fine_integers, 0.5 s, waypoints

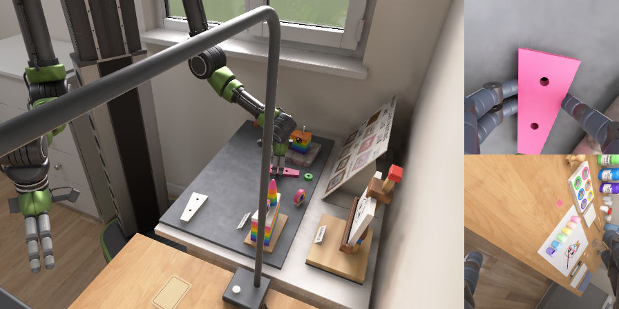R 565 -386 256, 62 -19 -76, 77 -1 64, 126, tips 0 -75 146, 12 74 147, -12 74 147. L 404 399 28, 1 -1 -100, -72 69 -1, 41, tips 0 28 144, 12 -30 146, -12 -30 146. Base. Camera 1140 -315 835, -67 45 -59, 56 83 0
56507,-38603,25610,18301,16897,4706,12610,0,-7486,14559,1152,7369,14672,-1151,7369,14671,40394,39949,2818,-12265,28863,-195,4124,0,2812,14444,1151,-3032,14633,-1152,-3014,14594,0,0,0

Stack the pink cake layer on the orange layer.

56508,-38565,25632,18303,16898,4704,12610,0,-7483,14560,1152,7361,14675,-1152,7361,14675,40486,39957,3030,-12260,28860,-239,2624,0,618,13693,1151,-1040,14126,-1151,-1216,14189,-5,57,1
